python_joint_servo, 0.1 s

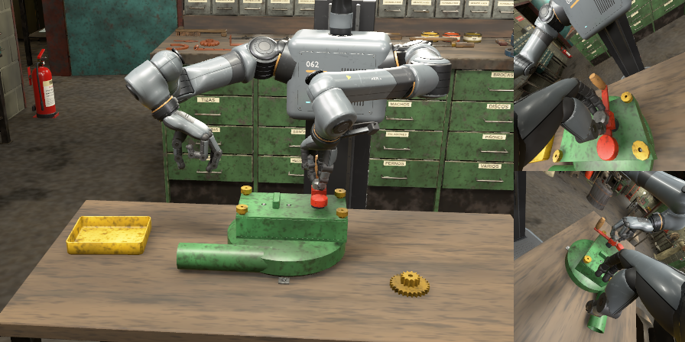R joints 54 60 -25 81 108 -100 -64, 589 -277 208, 1 0 -100, -12 99 0, 50, tips 17 13 123, 27 80 125, 6 80 124, -13 40 67. L joints 92 29 -73 57 130 -103 -101, 569 13 182, -1 0 -100, 90 44 0, 21, tips 10 -29 122, 25 -65 124, 6 -68 125, -13 -42 57. Torso joints 579. Base. Camera 1935 140 763, -91 -18 -38, -20 98 0
right.servo_j([0.950, 1.042, -0.441, 1.413, 1.890, -1.753, -1.114])
right.gripper.move(0.050)
right.move_thumb(0.017, 0.013, 0.123)
right.move_index(0.027, 0.080, 0.125)
right.move_middle(0.006, 0.080, 0.124)
right.move_ring(-0.013, 0.040, 0.067)
left.servo_j([1.604, 0.498, -1.266, 0.997, 2.274, -1.799, -1.766])
left.gripper.move(0.021)
left.move_thumb(0.010, -0.029, 0.122)
left.move_index(0.025, -0.065, 0.124)
left.move_middle(0.006, -0.068, 0.125)
left.move_ring(-0.013, -0.042, 0.057)
torso.move(0.579)
base.move(0.000, 0.000, 0.000)

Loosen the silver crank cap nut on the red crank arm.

right.servo_j([0.948, 1.043, -0.441, 1.412, 1.890, -1.753, -1.116])
left.servo_j([1.570, 0.590, -1.241, 1.130, 2.273, -1.658, -1.564])
left.gripper.move(0.006)
left.move_thumb(0.024, -0.072, 0.100)
left.move_index(0.023, -0.044, 0.116)
left.move_middle(0.006, -0.044, 0.113)
left.move_ring(-0.013, -0.043, 0.056)
